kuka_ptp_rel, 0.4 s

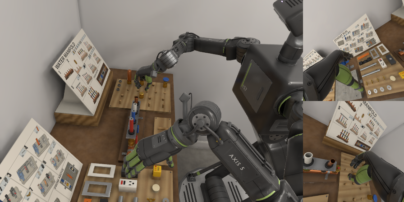R joints 71 47 -73 114 39 -103 88, 505 -237 983, 1 -7 -100, 85 -52 5, 24, tips 15 28 125, 24 66 125, 6 67 126, -10 40 66, -21 39 60. L joints 74 59 -50 107 64 -90 39, 519 299 1113, 0 0 -100, -100 0 0, 96, tips 15 12 123, 21 -106 124, 4 -106 125, -13 -107 122, -28 -104 102. Torso joints 448. Base. Camera 584 650 1635, -11 -76 -64, -99 8 8

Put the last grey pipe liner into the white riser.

R: PTP_REL {A1 -5.64, A2 6.83, A3 2.07, A4 -0.65, A5 -1.40, A6 -1.32, A7 8.88}
R: GRIP(23.5)
